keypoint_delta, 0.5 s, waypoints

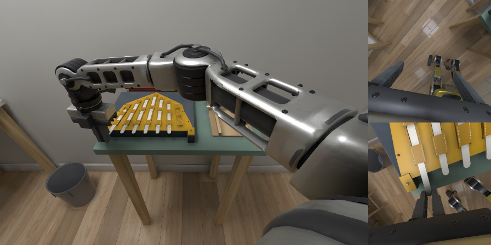R -253 372 353, 0 100 -3, 99 0 -15, 11. L -382 95 25, 0 100 0, 85 0 52, 110. Base. Head -31 41. Camera 416, 0 66 75, 100 0 0

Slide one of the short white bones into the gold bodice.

R504500528511501504489501507 L500499500 B500500500 E500500
